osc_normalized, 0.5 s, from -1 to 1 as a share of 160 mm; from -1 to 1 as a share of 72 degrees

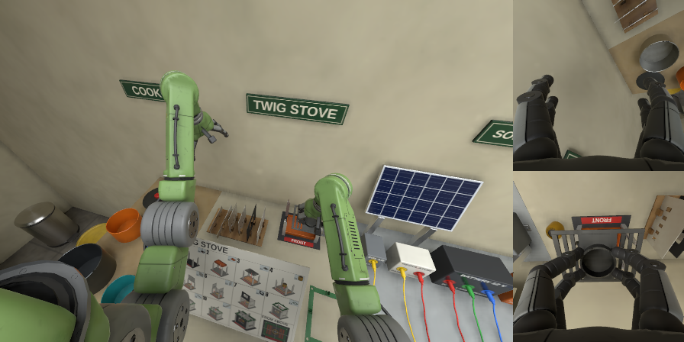R 543 -117 203, 28 2 -96, 6 100 4, 39, tips 19 -28 146, 18 27 146, -18 27 146, -18 -28 146. L 641 296 429, 45 8 -89, -71 64 -30, 126, tips 18 74 147, 18 -74 147, -18 -74 147, -18 74 147. Base. Camera 116 16 809, 73 13 -67, 18 -98 0

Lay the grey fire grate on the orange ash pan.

[0.425, 0.067, -0.202, -0.016, 0.196, -0.009, 0.62, 0.000, 0.000, 0.000, 0.000, 0.000, 0.000, 0.000, 0.000, 0.000, 0.000, 0.000, 0.000, 0.002, 0.002, -0.001, 0.000, 0.000, 0.000, -1.00, 0.000, 0.000, 0.000, 0.000, 0.000, 0.000, 0.000, 0.000, 0.000, 0.000, 0.000, 0.000, 0.000, 0.000, 0.000]
